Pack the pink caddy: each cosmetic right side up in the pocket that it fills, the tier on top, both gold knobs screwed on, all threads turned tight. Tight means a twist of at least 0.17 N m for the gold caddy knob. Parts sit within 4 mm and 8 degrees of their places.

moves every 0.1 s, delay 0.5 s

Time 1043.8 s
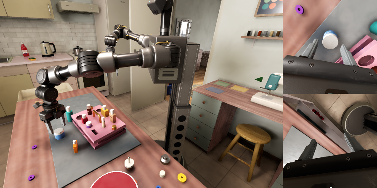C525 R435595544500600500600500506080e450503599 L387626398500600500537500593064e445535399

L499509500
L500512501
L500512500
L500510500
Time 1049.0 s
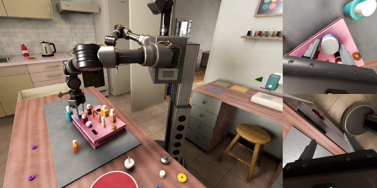C525 R435595544500600500600500505080e450503599 L407620427500600499503501600057e448526390

L515494446
L515500445
L514505446
L514510447e524502470
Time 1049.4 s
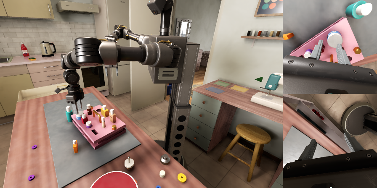C525 R435595545500600500600500505080e450503599 L409610418500600499503501600030e452519382

L513516449
L512521456
L509525466
L506523478
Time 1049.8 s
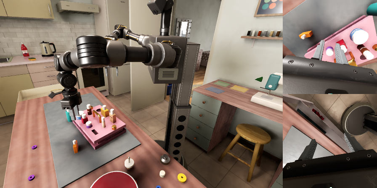C525 R435595544500600500600500506080e450503599 L414609399500600500503500600030e460518370

L503518490
L501510498
L500505500
hold
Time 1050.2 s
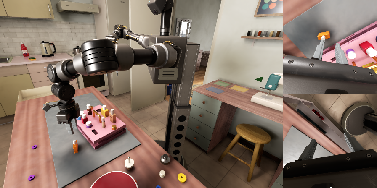C525 R436595544500600500600500505080e450503599 L418616380500600500503500600030e468520359

hold
hold
L500501501
L499504501
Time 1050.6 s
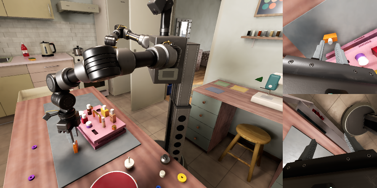C525 R435595544500600500600500505080e450503599 L419622376500600499503501600030e470525357

L500510501
L500515500
L500515500
L500512500
L500507500
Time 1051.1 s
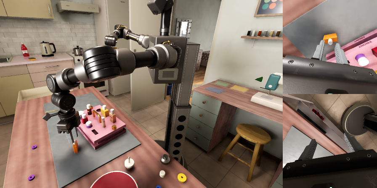C525 R435595544500600500600500505080e450503599 L419623376500600499503501600030e470525357

hold
hold
L501500500500500500480
hold
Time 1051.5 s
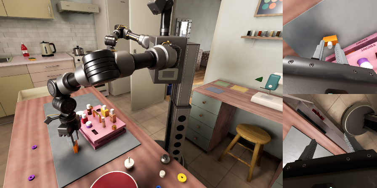C525 R435595544500600500600500506080e450503599 L419629376500600499503501600030e469529358

L500500500
hold
hold
L500499500500500500496
L500499500500500500496
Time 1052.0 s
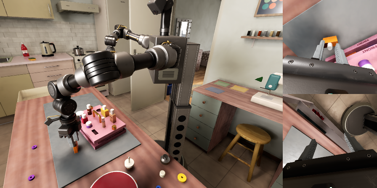C525 R435595544500600500600500505080e450503599 L419629376500600499503501600030e469529358

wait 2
L501494501
L501487501
L503474503500498500500
L508464506500495500500
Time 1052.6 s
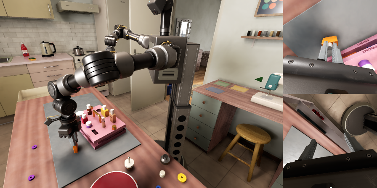C525 R435595544500600500600500505080e450503599 L419629376500600499503501600013e469529358

L517460514500491500500
L526463521500487500500e514478490
L533473527500483499500
L535485529500482499500e508488495
L531498527501483499500e504493498
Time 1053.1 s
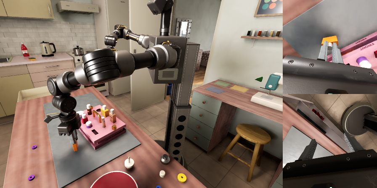C525 R435595544500600500600500505080e450503599 L420622377500600499501501600013e471524356

L526507522501486500500e501497500
L516512513501491500500e499503501
L508511506500496500500e498506501
L503507502e499506500
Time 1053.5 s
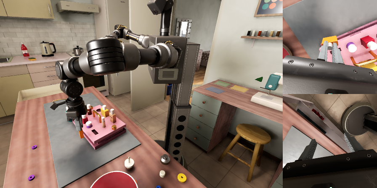C525 R436595544500600500600500505080e450503599 L430610385500600499482501598013e476518352

L501502501
hold
hold
L500501501
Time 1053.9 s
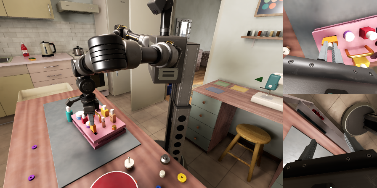C525 R435595544500600500600500505080e450503599 L439612392500600500466500594013e476518352

L500503501
L500506501
L500507500
L500508500
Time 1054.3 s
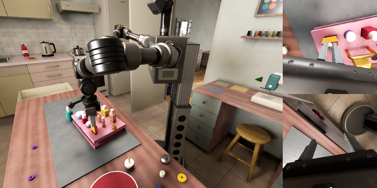C525 R435595544500600500600500506080e450503599 L440613393500600499466500594013e476518352

L500508500
L500507500
L500504500
L500502500
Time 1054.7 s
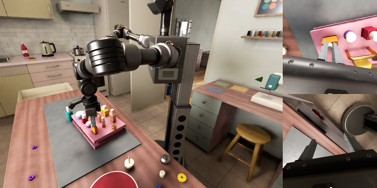C525 R435595544500600500600500506080e450503599 L439615393500600500466500594013e476519352

hold
hold
L501500501500499500510
hold
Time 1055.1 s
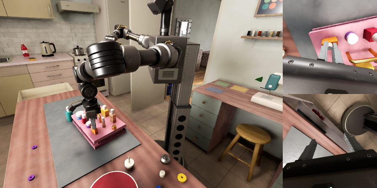C525 R435595544500600500600500505080e450503599 L439618393500600499466500594013e475521353

hold
L500500500
L500499500
L500493500
L499486500500500500515
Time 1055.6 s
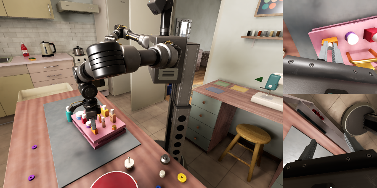C525 R435595544500600500600500505080e450503599 L439618393500600499466500594014e475521353

L494477505
L487473511
L473474521
L462480529
L454485535e464488541
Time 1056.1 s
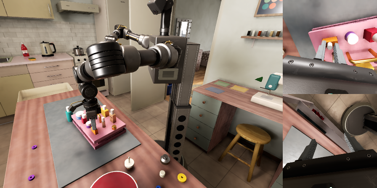C525 R435595544500600500600500505080e450503599 L439617393500600500465500594023e475520352

L453490537e464491545
L452493537e465495549
L453496537e468500550
L453499537e471502552
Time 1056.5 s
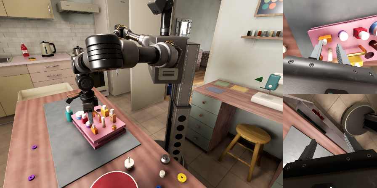C525 R436595544500600500600500506080e450503599 L435608397500600500465500594038e472516356

L453502537
L453505537
L454508535
L460513531
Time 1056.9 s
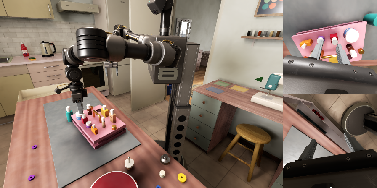C525 R435595544500600500600500505080e450503599 L414603413500600499465501594038e455512379

L468516524
L481516514
L490513506
L496508501
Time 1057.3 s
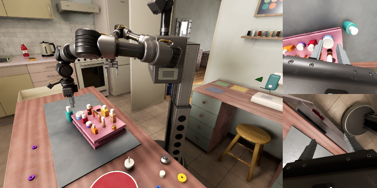C525 R435595544500600500600500506080e450503599 L397603426501600500465501594038e447514397

hold
hold
hold
L500501501
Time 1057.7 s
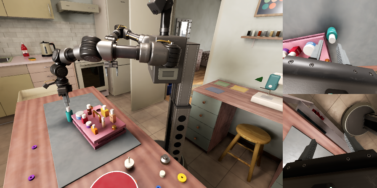C525 R435595545500600500600500505080e450503599 L384610437500600499465501594038e442524422

L500505501
L500512500
L500517500
L501518500
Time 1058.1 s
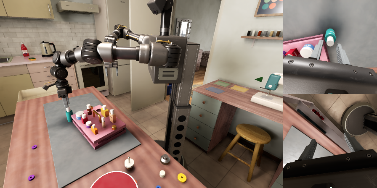C525 R435595544500600500600500506080e450503599 L383611437500600500465500594038e442525422

L500515500
L500509499
hold
hold
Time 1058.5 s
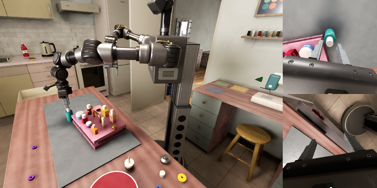C525 R435595544500600500600500505080e450503599 L383614438500600499465501594038e442528423

L500500500500500500480
hold
hold
hold
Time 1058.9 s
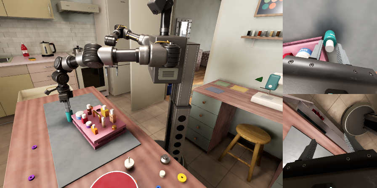C525 R435595544500600500600500505080e450503599 L383619438500600500465500594038e442531424

hold
L501499500500500500494
L501498500
L500493500
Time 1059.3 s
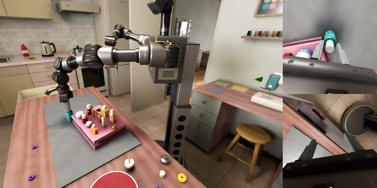C525 R435595544500600500600500505080e450503599 L383619438500600499465500594022e442531424

L500485500
L504470501
L509458502
L517449503
L525448505e509454469
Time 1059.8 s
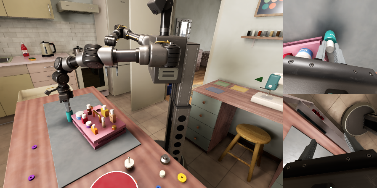C525 R435595544500600500600500505080e450503599 L384619438500600499466500594021e442531424

L534451507e513451467
L541457509e516453471
L548466511e517461472
L552474512e518464476
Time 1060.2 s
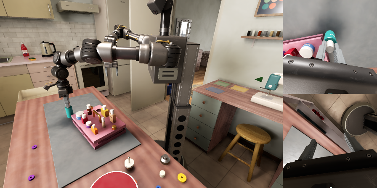C525 R435595544500600500600500506080e450503599 L385609438500600499465501594021e442523420

L556487512e515475478
L557500512e510489481
L551519511e502507485
L540533509e495520492
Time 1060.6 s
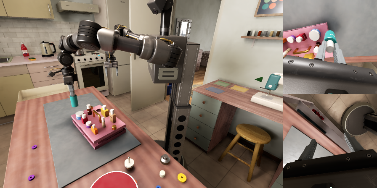C525 R435595544500600500600500505080e450503599 L397590440499600499465500594021e446504407

L526542506e491527498
L513539504e492524500
L505530502
L503518500
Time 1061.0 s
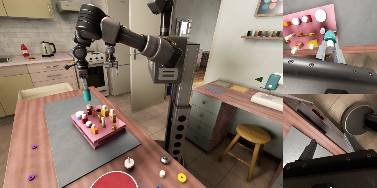C525 R436595544500600500600500505080e450503599 L418584445499600499465500594021e452494398

L501508500
hold
hold
hold
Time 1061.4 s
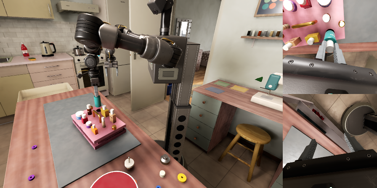C525 R435595544500600500600500505080e450503599 L430600448500600500465500594021e449505396

L500501501
L499503502
L499505501
L500507500
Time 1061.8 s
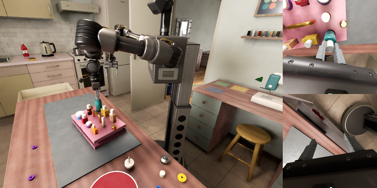C525 R435595544500600500600500506080e450503599 L430603448500600500465500594021e449506397

L500508500
L500508500
L500506500
L501504500
L501502500
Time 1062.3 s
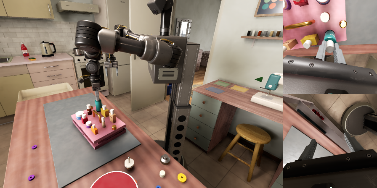C525 R435595544500600500600500505080e450503599 L430604448500600500465501594021e448507397

hold
L500500500
hold
hold
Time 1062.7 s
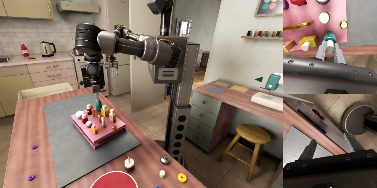C525 R435595544500600500600500505080e450503599 L430608448500600500465501594021e447510397

L500500500500500500510
hold
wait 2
L500497500
L500491500
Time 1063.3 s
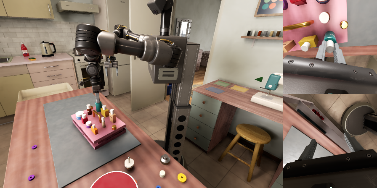C525 R435595544500600500600500505080e450503599 L430608448500600500465500594021e447510397

L500482498500500500540
L501475494500499500540
L503473482500496500535
L506475467500492500500
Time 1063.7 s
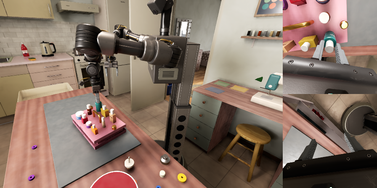C525 R435595544500600500600500505080e450503599 L430608448500600500465500594031e447510397

L508480453500489500500e523485458
L509485446500488500500e527488454
L509488443500487500500
L509490443500487499500
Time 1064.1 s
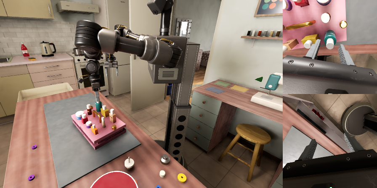C525 R435595544500600500600500505080e450503599 L430601447500600500465500594067e450504394

L509492443500487499500
L509493442500487500500
L509495442499487500500e536501463
L509495443499487500500e535501468
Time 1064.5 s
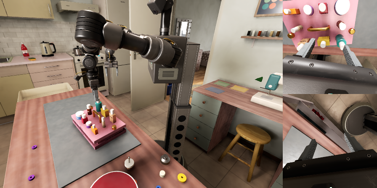C525 R435595544500600500600500506080e450503599 L432594431500600500453500588080e457500381

L509497443499487500500e535504470
L509498443500487500500e535508471
L508499442500487500500e533509475
L508500442500486500500
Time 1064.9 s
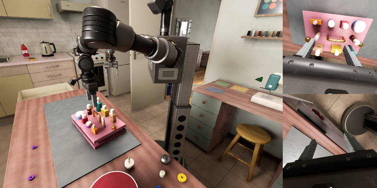C525 R435595544500600500600500505080e450503599 L436590405500600500436500577080e474500359

L509503442499486500500
L509505443499487500500
L508508448499489500500
L506510457499490500500
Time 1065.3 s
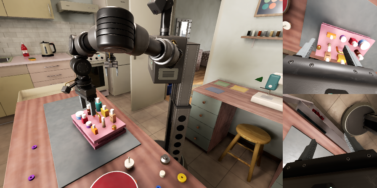C525 R435595544500600500600500506080e450503599 L439589385500600500425500566080e485502349

L505512470499493500500
L503512482499496500500
L501509492
L500504498500499500500
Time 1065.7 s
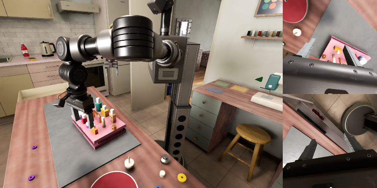C525 R435595544500600500600500505080e450503599 L443590359500600500413500549080e499508340

hold
hold
hold
hold
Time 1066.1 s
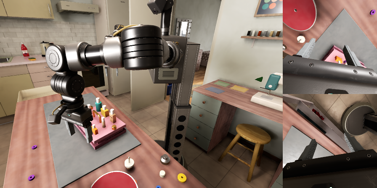C525 R435595544500600500600500505080e450503599 L444594348500600500409500541080e502511338

hold
hold
hold
hold
